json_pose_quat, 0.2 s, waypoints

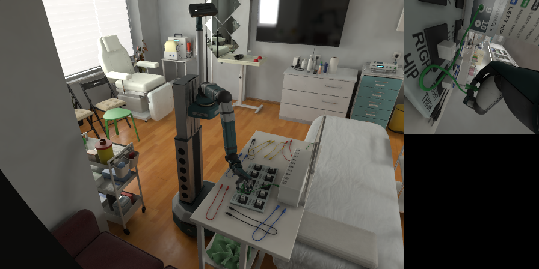R 506 -540 929, 7 -89 -46, 98 -3 19, 0, tips 18 36 106, 19 57 107, 6 45 63. Base. Camera 770 -1611 1915, -37 79 -49, 91 41 -3
{"arm": {"position": [0.506, -0.540, 0.929], "rotation": [0.419, 0.646, 0.557, -0.311], "gripper": 0.000, "thumb": [0.018, 0.036, 0.106], "index": [0.019, 0.057, 0.107], "middle": [0.006, 0.045, 0.063]}, "base": [0.000, 0.000, 0.000]}

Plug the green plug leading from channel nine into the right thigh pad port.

{"arm": {"position": [0.507, -0.539, 0.921], "rotation": [0.418, 0.648, 0.556, -0.311], "thumb": [0.019, 0.044, 0.102], "index": [0.020, 0.049, 0.103]}}
